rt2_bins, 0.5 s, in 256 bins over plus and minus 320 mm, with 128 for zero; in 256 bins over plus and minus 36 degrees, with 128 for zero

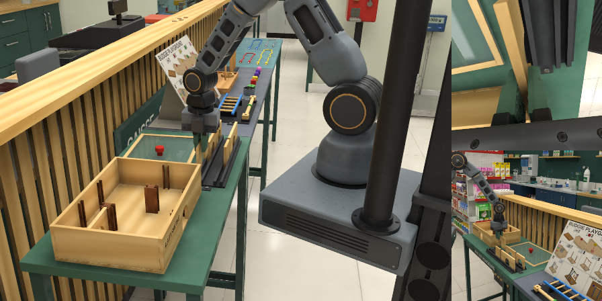R 461 25 104, 0 0 -100, -91 -41 0, 8. Base. Camera -223 924 600, 51 -76 -41, -83 -56 1

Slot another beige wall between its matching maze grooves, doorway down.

0 131 148 153 129 128 218 254 128 128 128
